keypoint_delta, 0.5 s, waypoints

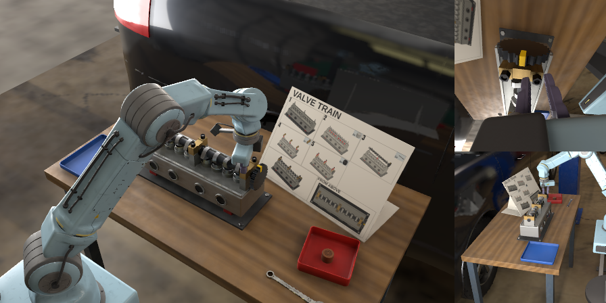R 49 838 952, 1 100 0, -26 0 -97, 21. Base. Camera 1030, 0 64 77, 100 0 0

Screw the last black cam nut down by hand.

R490500496461500485537500516 B500500500
